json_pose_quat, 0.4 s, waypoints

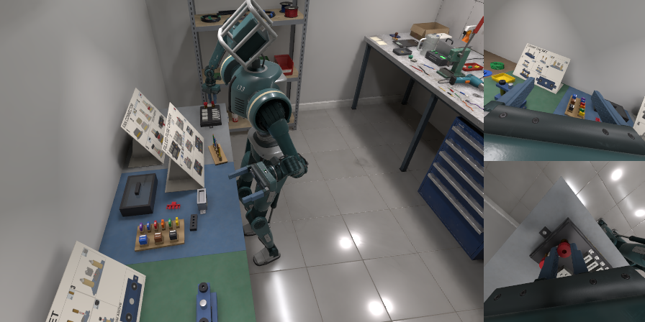R 133 -561 76, 0 0 -100, -75 66 0, 24. L 272 482 311, 99 11 -7, 11 -99 5, 110. Base. Camera 451 1157 1029, -21 -73 -65, -95 31 -4
{"right": {"position": [0.133, -0.561, 0.076], "rotation": [0.000, 0.410, -0.912, -0.001], "gripper": 0.024}, "left": {"position": [0.272, 0.482, 0.311], "rotation": [0.020, -0.729, -0.058, -0.682], "gripper": 0.110}, "base": [0.000, 0.000, 0.000]}

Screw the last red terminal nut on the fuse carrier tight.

{"right": {"position": [0.134, -0.562, 0.076], "rotation": [0.000, 0.027, -1.000, -0.001], "gripper": 0.039}}
